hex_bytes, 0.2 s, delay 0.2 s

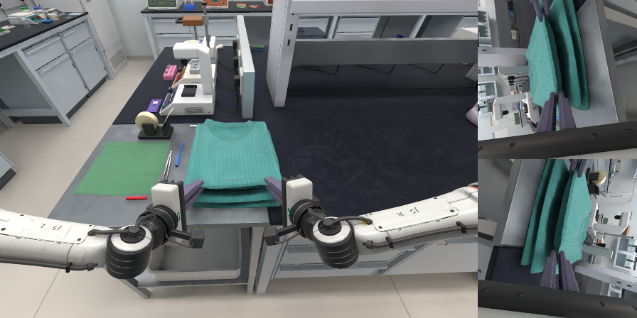R 87 453 361, -26 47 84, -10 -88 46, 7. L -111 452 349, 23 47 85, 0 88 -48, 7. Base. Head 0 45. Camera 1375, 0 70 71, 100 0 0

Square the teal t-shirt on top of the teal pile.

8137DE7C779B8027FBF6C8108297BD85C80E800F64800800800800800
